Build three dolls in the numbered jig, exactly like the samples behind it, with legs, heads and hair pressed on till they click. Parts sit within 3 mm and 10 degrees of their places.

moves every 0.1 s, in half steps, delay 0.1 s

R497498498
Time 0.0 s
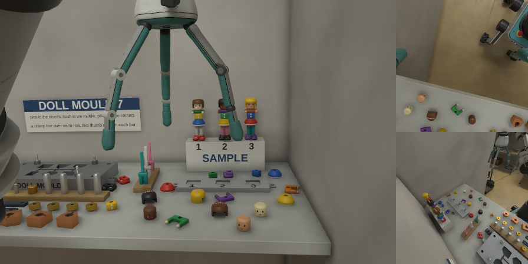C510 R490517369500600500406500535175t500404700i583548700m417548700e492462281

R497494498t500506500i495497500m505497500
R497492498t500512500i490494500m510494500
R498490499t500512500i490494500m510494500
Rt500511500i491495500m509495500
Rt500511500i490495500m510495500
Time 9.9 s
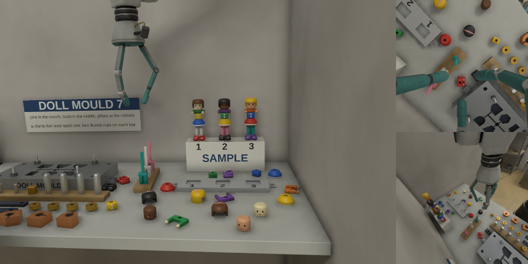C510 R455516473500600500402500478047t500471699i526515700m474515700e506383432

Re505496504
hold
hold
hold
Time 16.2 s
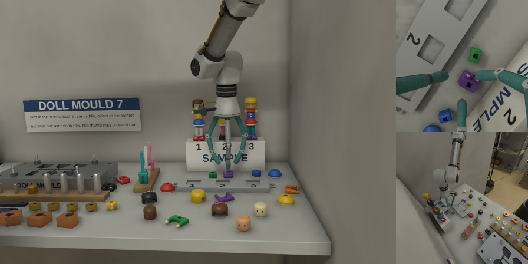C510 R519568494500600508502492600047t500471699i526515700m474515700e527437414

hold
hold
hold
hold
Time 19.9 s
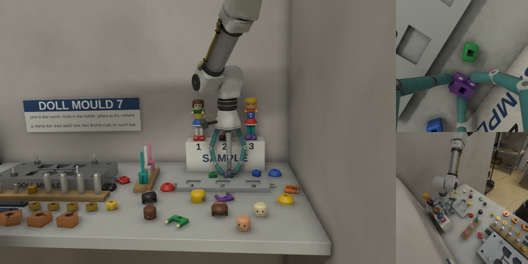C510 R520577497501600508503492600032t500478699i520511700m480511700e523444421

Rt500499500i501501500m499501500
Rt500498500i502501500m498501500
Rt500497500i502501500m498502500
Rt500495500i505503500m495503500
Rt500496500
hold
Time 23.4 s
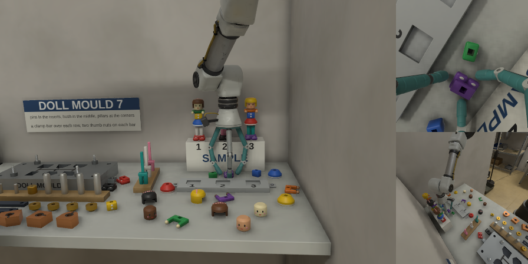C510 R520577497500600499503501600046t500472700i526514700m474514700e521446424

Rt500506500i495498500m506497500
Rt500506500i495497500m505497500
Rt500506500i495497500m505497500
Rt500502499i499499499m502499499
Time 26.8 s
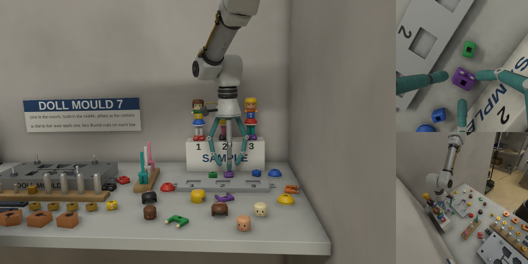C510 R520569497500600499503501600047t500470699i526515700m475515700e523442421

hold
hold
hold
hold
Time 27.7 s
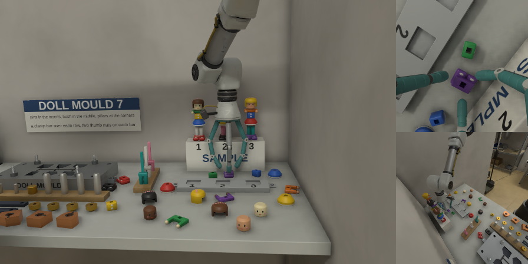C510 R520572497500600500503500600047t500470699i526515700m475515700e522444423

R499520498
hold
R496502497
hold
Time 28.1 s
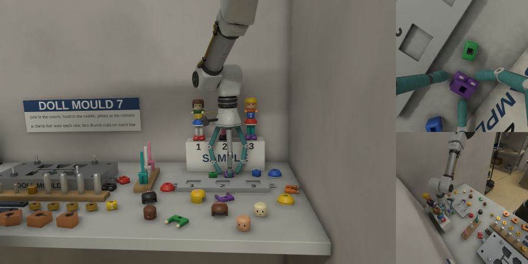C510 R520577498500600499502501600047t500470699i526515700m475515700e521447424

Rt500502500i497499500m503498500
Rt500505500i496498500m505497500
Ri496497500m505497500
Rt500505500i496497500m505497500
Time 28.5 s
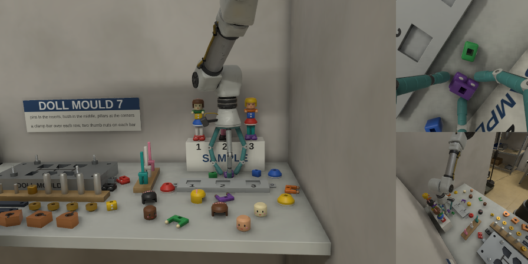C510 R520577498500600499502501600039t500474699i523513699m478513700e521447424

Rt500505500i496498500m505497500
Rt500505500i495498500m505497500
Rt500501500i497499499m504498499
Rt500505498i491495497m509495496
hold
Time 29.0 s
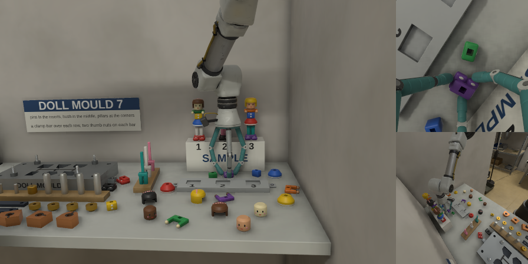C510 R520577498500600499502501600033t500478700i521512700m481511700e521447424

hold
Rm508496498
hold
hold
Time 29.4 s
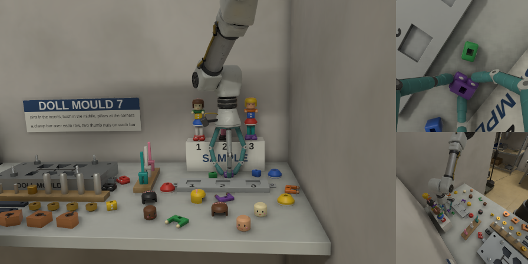C510 R520577498500600499502501600031t500479699i520511699m481511699e521447424

Rt500502500i496498499m504498499
Rt500499500i501500500m500500499
Rm499500500
Rt500499500i501501500m499501500
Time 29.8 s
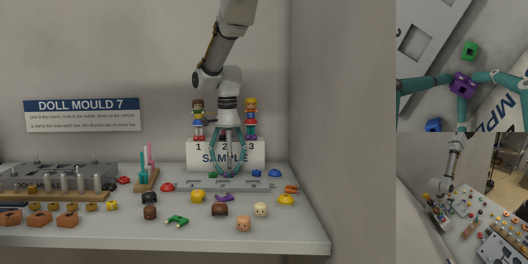C510 R520577498500600499502501600034t500477699i521511700m481511699e521447424

Rt500498500i502501500m498501500
Rt500497500i502502500m498501500
Rt500497500m497502500
Rt500498500
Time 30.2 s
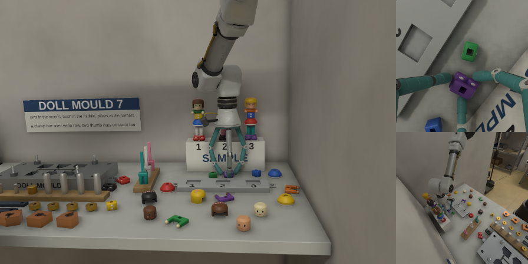C510 R520577498500600499502501600038t500475699i523512700m479512699e521447424

Rt500498500
Rm499501500
R498488496i500501500
R498476496
R498462496
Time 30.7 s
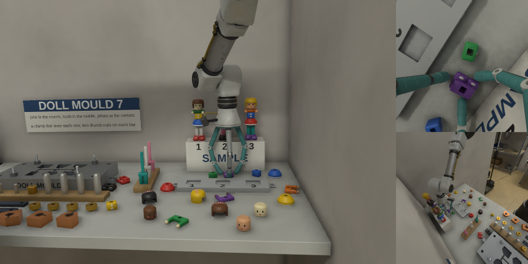C510 R520576498500600499502501600043t500472699i524514700m476514699e521446424

R496454497
R499458498
hold
hold
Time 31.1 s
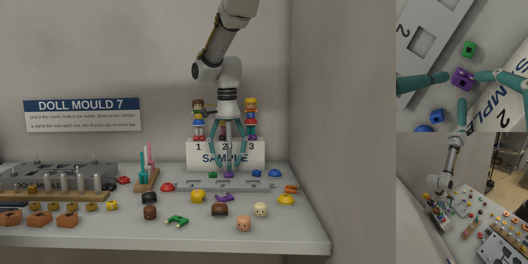C510 R520570498500600500502500600043t500472699i524514700m476514699e523443422

hold
hold
R498494496506500499500t500498500i502501500m498501500
R497492495511500499500
R498494492514500497500
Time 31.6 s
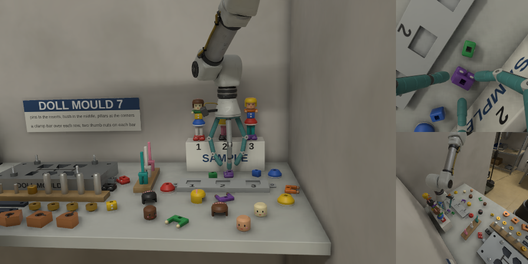C510 R520569498501600501502499600045t500471699i525515700m475515699e524442420

R496498493515500499500
R497500495
hold
R498498496
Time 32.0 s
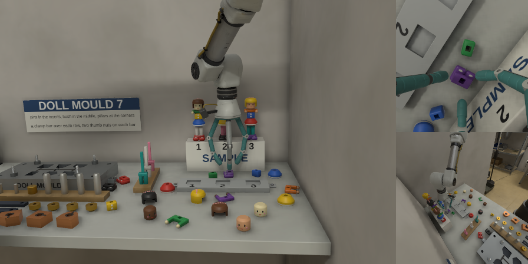C510 R520569497501600508502492600047t500470699i526515700m474515699e525440418

hold
hold
R496508497
R496520497
R496530497500498500500
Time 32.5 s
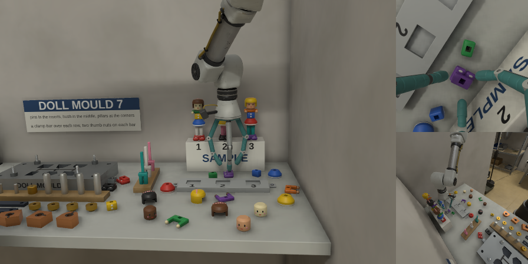C510 R520570497501600509502491600047t500470699i526515700m474515699e525440418

R498532496
R498526496
R498520496
hold
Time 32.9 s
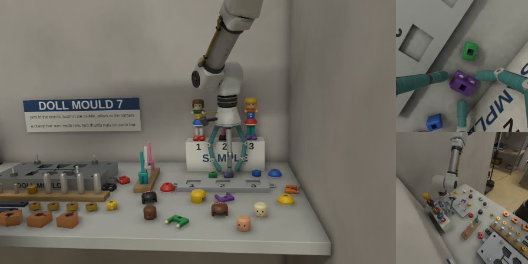C510 R520575497501600508501492600047t500470699i526515700m474515699e524443419

hold
hold
Rt500502500i497498500m502499500
Rt500504500i495497500m504497500
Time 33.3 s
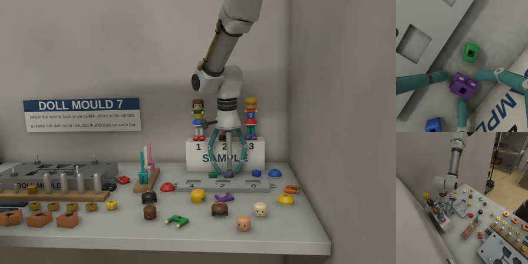C510 R520577497501600508501492600046t500471699i525515700m474515699e524444420

Rt500504500
Rt500504500i495497500m504497500
Rt500504500i495497500m504498500
Rt500504500i495497500m504498500
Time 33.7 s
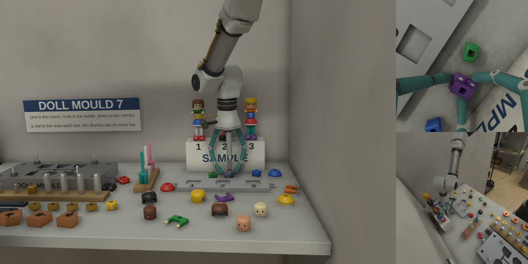C510 R520577497501600508501492600035t500476699i520511700m479512700e524444420

Rt500504501i500500499m500501500
Rt500501500i495498499m504498499
Rt500505498i490494497m510495497
hold
Ri491496497
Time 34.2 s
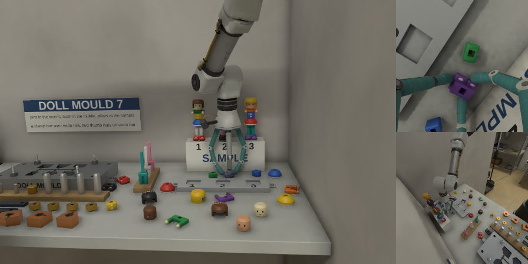C510 R520577497501600508501492600032t500478699i518510700m479511700e524444420

hold
hold
Rt500502500i495498499m505498499
Rt500499500i500500501m501500500
Ri501500500m499501500
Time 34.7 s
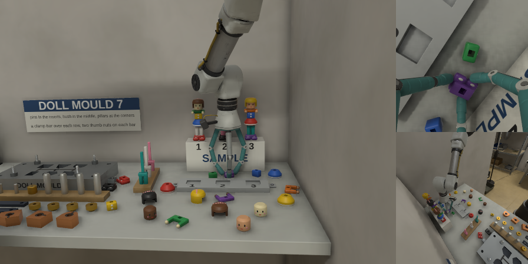C510 R520577497501600508501492600032t500478699i519510700m479511700e524444420

Rt500498500i501501500m499501500
Rt500498500i502501500m498501500
Rt500497500i502501500m498501500
Rt500495500i506504500m496503500
Ri505504499
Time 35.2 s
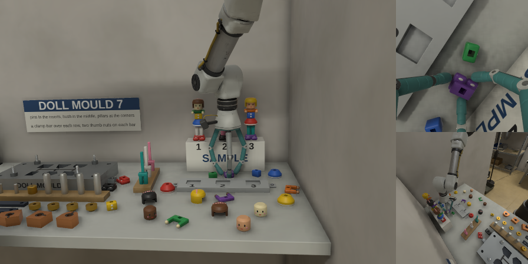C510 R520577497501600508501492600037t500475699i521511700m477512700e524444420

Rt500497500
hold
R499490498
R499476498
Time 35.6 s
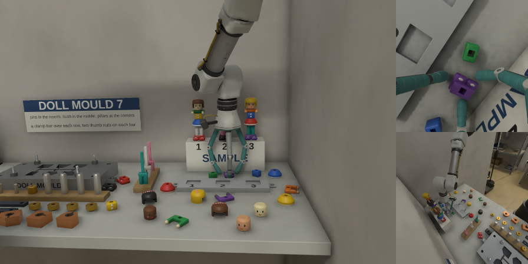C510 R520577497501600508501492600047t500471699i526515699m474515700e524444420

R499462498
R496454497
R496458497
hold
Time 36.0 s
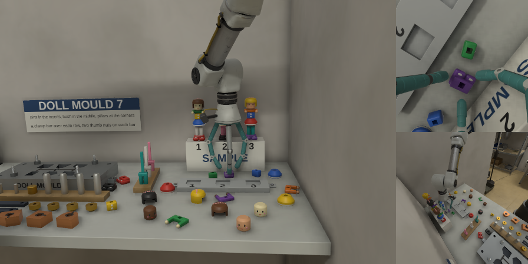C510 R520571498501600509501491600047t500471699i526515699m474515700e525441418

hold
hold
hold
R498494496
hold
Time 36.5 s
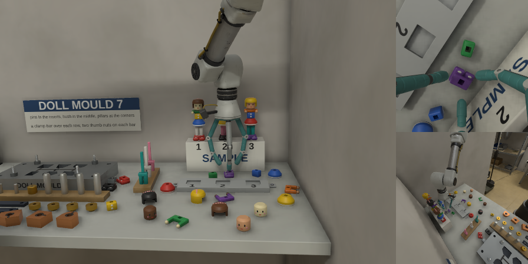C510 R520569497501600508501492600047t500471699i526515699m474515700e525440417

hold
R496498497
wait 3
R501510497
R503522496500498500500
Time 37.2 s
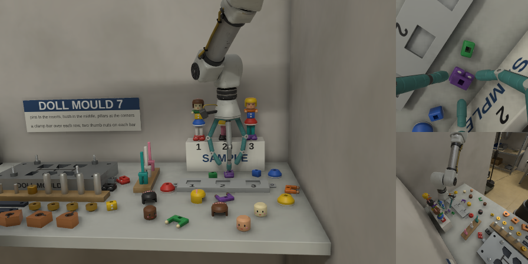C510 R520569497501600508501492600047t500471699i526515699m474515700e525440417

R501532497e489518517
R499534498e488518520
R497526499
R499518498
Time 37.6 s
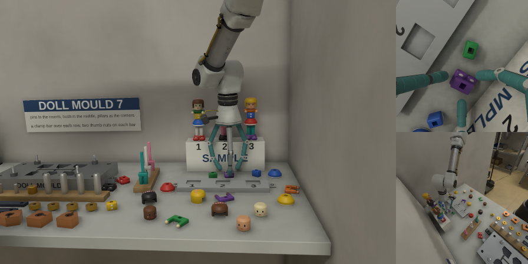C510 R521575498501600508500492600047t500471699i526515699m474515700e524443420

hold
R498502496
hold
Rt500502500i498499500m503498499
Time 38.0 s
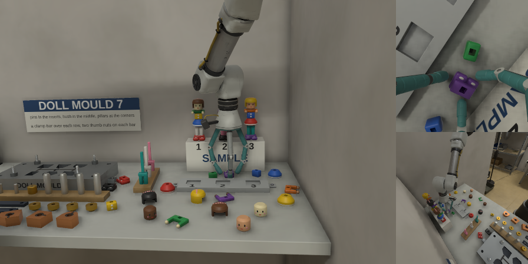C510 R521577497501600508500492600047t500471699i526515699m474515700e524444421

Rt500504500i496498500m505497499
Rm505498500
Rt500504500i496498500m504498500
Rt500504500i496498500m504498500
Ri496498500m504498500
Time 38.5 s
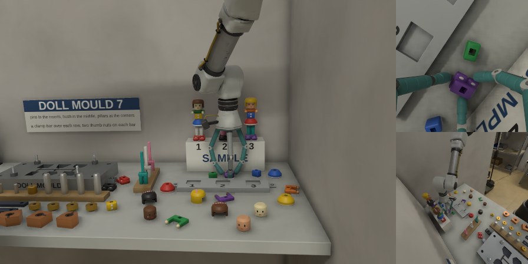C510 R521577497501600508500492600036t500476699i521512699m479512699e523444421

Rt500504500i500501500m500501500
Rt500502500i496498499m504498499
Rt500505498i491495497m509495497
hold
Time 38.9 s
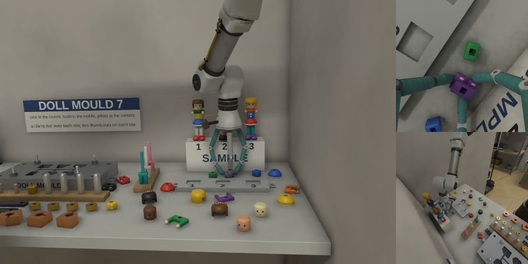C510 R521577497501600508500492600033t500478699i521512699m480512699e523444421

Rt500505499i491495498
Rm509496498
hold
hold
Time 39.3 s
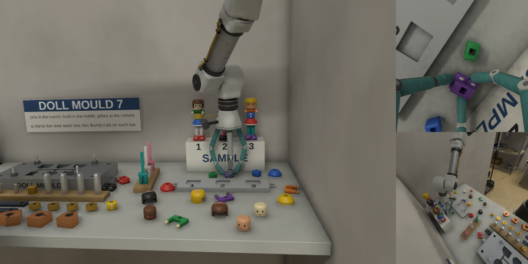C510 R521577497501600508500492600031t500479699i520511699m481510699e523444421

hold
Rt500502499i496498499m504498499
Rt500500499i499500500m500500499
Rt500499500i501500500m499500500
Rt500498500i501501500m499501500
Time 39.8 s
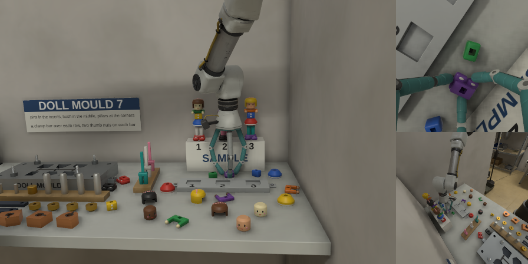C510 R521577497501600508500492600033t500478699i521511700m480511699e523444421

Rt500498500i502501499m498501500
Rt500497500i502502500m498502500
Rt500494500i504503500m495503500
hold
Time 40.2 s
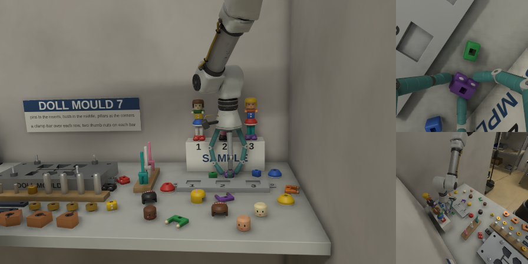C510 R521577497501600508500492600039t500475699i523513699m478512699e523444421

Rt500497501
Rm499501500
R496490497
R496476497t500499500
R496462497
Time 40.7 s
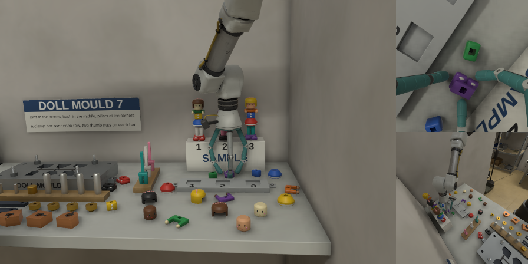C510 R521577497501600508500492600047t500471700i526515699m474515699e524443420

R498454496
R498460496
hold
hold
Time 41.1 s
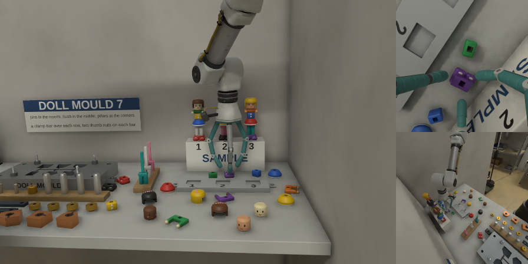C510 R521570497501600509500491600047t500470700i526515699m474515699e525440418

hold
R498496496
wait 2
R498494496
hold
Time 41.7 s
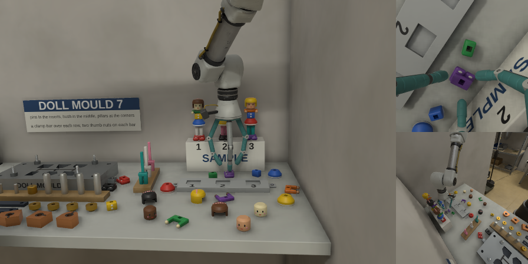C510 R521570497501600508500492600047t500470700i526515699m474515699e525440418

hold
R499498498
hold
hold
R496498497
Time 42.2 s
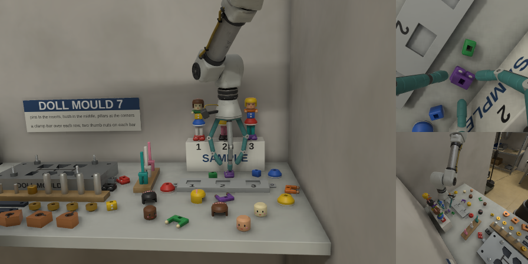C510 R521570497501600508500492600047t500470700i526515699m474515699e525440418

hold
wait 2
R498508496
R498520496502500499500
R498530496
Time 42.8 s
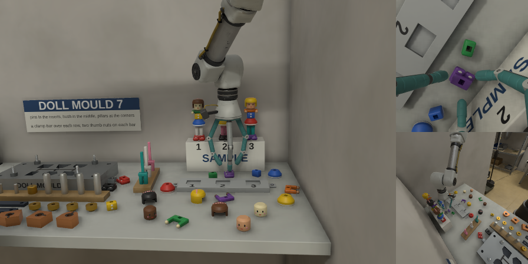C510 R520570497501600508500492600047t500470700i526515699m474515699e525440418

R498532496
R497526499
R499518498
hold
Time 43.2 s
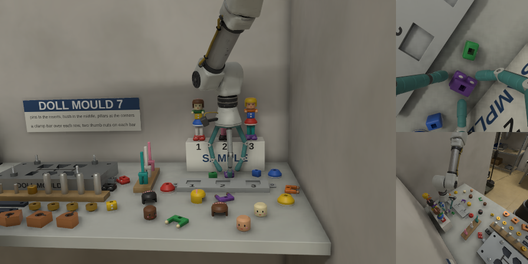C510 R521576498501600509500491600047t500470700i526515699m474515699e524443420

hold
hold
Rt500503500i498499500m502499500
Rt500505500i496498500m504498500
Rt500505500i496498500m504498500
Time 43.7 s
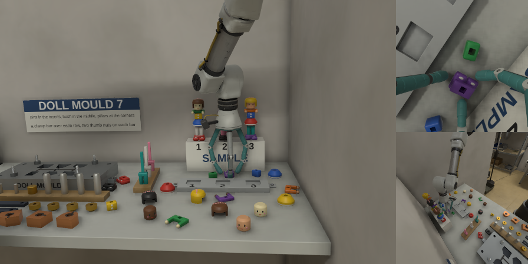C510 R521577498501600509500491600046t500471700i525515699m474515699e524444420

Rt500505500i496498500m504498500
Rt500505500i496498500m504498500
Rt500505500i496497500m504498500
Rt500501500i500499500m501500500
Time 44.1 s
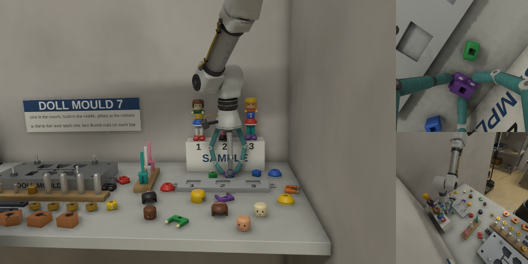C510 R521577498501600509500491600035t500477700i521512700m479512700e524444420

Rt500504498i495497498m505497498
Rt500506498i491496497m509495497
Rm508495497
Rm508495498
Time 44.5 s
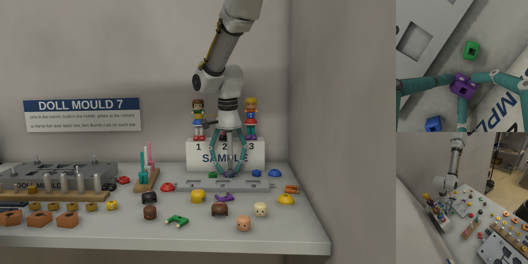C510 R521577498501600509500491600031t500480699i519511699m480511699e524444420

hold
hold
Rt500502500i496498499m504498499
Rt500501500i500500501m500500499
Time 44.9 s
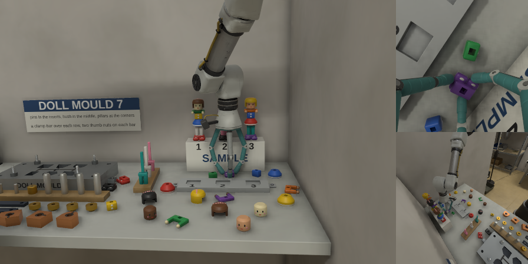C510 R521577498501600509500491600031t500479699i519511699m480511699e524444420

Rt500499500i501501500m499501500
Rt500498500i501501500m499501500
Rt500497500i502501499m498501500
Rt500497500i502501500m498501500
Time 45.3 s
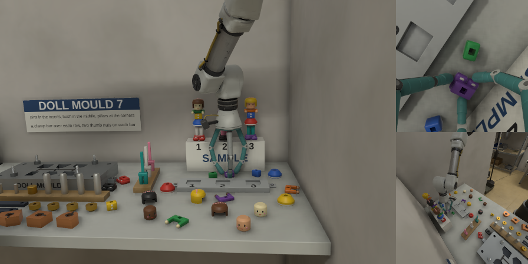C510 R521577498501600509500491600035t500478699i521512700m479512699e524444420

Rt500494500i504502500m496502500
Rm497502500
Rt500496500i503502500
hold
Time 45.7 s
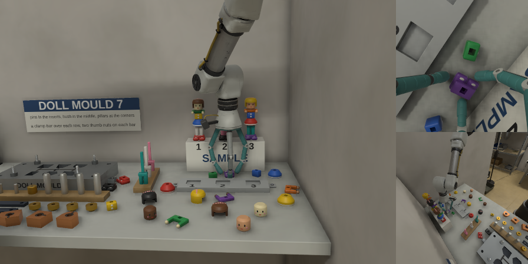C510 R521577498501600509500491600046t500471699i525515699m475515699e524444420

R496490497
R496476497
R496462497
R498454496
R500458496
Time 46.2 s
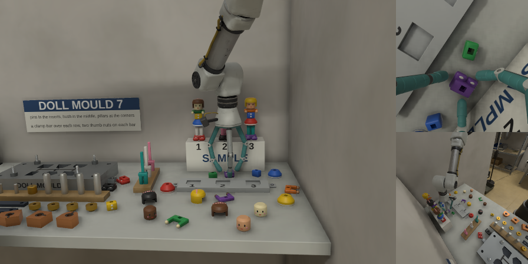C510 R520573498501600509500491600047t500470699i526515699m475515699e525441418

hold
hold
hold
R497496499
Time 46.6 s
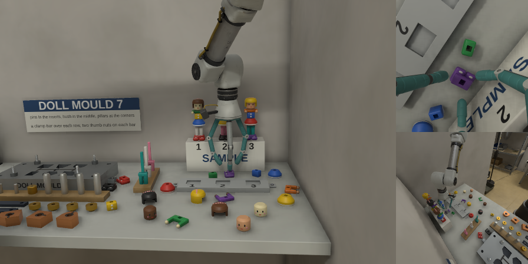C510 R521569497501600509500491600047t500470699i526515699m475515699e526440417

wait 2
R498496496
R498494496
R498496496
R498498496
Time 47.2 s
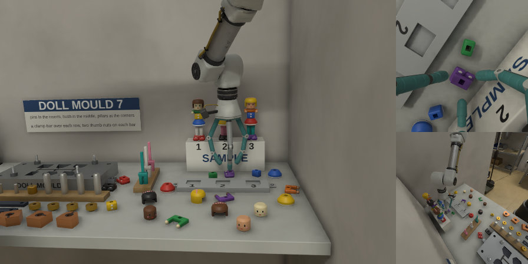C510 R521569498501600509500491600047t500470699i526515699m475515699e526439417

hold
hold
hold
R499508498
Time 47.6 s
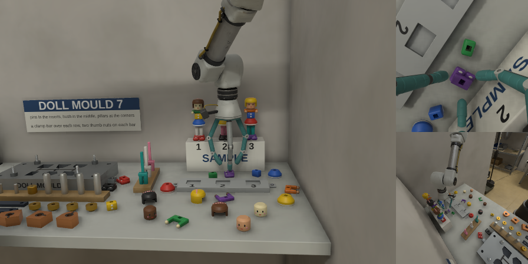C510 R521569498501600509500491600047t500470699i526515699m475515699e526440417

R498520501498502501500
R498532501
R498532501
R496528497
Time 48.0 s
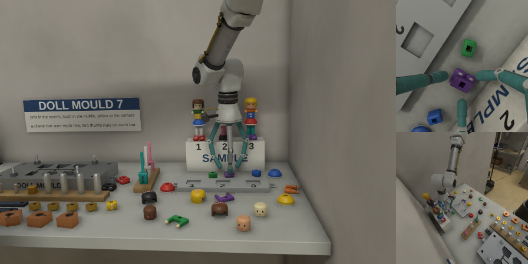C510 R521574498501600508501492600047t500470699i526515699m475515699e524443420

R498518496
hold
hold
hold
